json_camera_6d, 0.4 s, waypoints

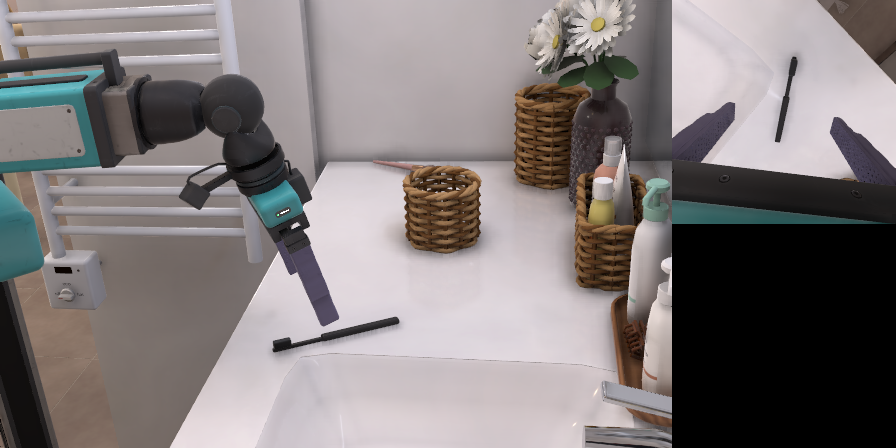R -34 82 1088, 31 80 50, -33 -41 85, 128. Camera 613, -8 -91 -42
{"arm": {"position": [-0.034, 0.082, 1.088], "rotation": [-0.890, 0.434, -0.137, -0.329, -0.406, 0.853], "gripper": 0.128}}

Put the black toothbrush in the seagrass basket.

{"arm": {"position": [-0.023, 0.120, 1.115], "rotation": [-0.880, 0.462, -0.105, -0.303, -0.378, 0.875], "gripper": 0.088}}
